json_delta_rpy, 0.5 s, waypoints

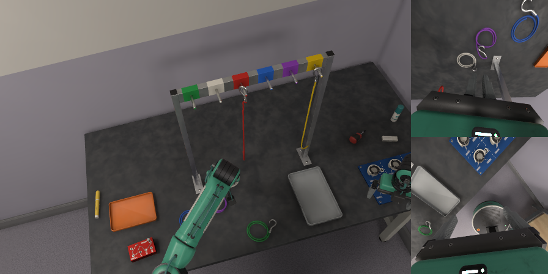R 573 74 225, 0 0 -100, 0 -100 0, 110. L 492 644 164, 28 26 -92, -47 88 11, 14. Camera -51 358 1365, 48 28 -83, 37 -92 -10

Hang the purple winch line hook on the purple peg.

{"right": {"position": {"x": 0.1, "y": 0.1, "z": -0.1}}, "left": {"position": {"x": 6.2, "y": 40.1, "z": -93.3}, "rotation": {"roll": -12.0, "pitch": 6.8, "yaw": 29.5}}}
